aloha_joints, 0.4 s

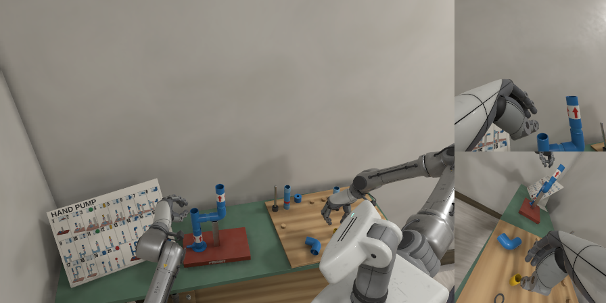R joints 58 97 -88 111 120 -23 -44, 508 -487 98, 0 0 -100, 71 71 0, 31, tips 15 28 135, 25 74 135, 7 75 136, -11 43 71. L joints 47 38 -41 98 50 -21 42, 764 30 299, 25 -76 -59, -76 23 -61, 12, tips 16 -37 134, 26 -64 135, 6 -65 135, -11 -44 71. Torso joints 720. Base. Camera -209 504 1300, 67 -46 -58, -60 -80 -6
[0.817, 0.670, -0.721, 1.706, 0.866, -0.363, 0.736, 0.11, 0.016, -0.037, 0.134, 0.026, -0.064, 0.135, 0.006, -0.065, 0.135, -0.011, -0.044, 0.071, 1.010, 1.695, -1.542, 1.935, 2.095, -0.394, -0.759, 0.29, 0.015, 0.028, 0.135, 0.025, 0.074, 0.135, 0.007, 0.075, 0.136, -0.011, 0.043, 0.071, 0.720, 0.000, 0.000, 0.000]

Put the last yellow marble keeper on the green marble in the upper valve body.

[0.814, 0.670, -0.722, 1.705, 0.866, -0.360, 0.735, 0.12, 0.016, -0.036, 0.134, 0.026, -0.065, 0.136, 0.006, -0.065, 0.135, -0.011, -0.044, 0.070, 0.984, 1.655, -1.569, 1.885, 2.173, -0.365, -0.871, 0.29, 0.014, 0.028, 0.135, 0.025, 0.074, 0.135, 0.007, 0.075, 0.136, -0.011, 0.044, 0.071, 0.721, 0.000, 0.000, 0.000]
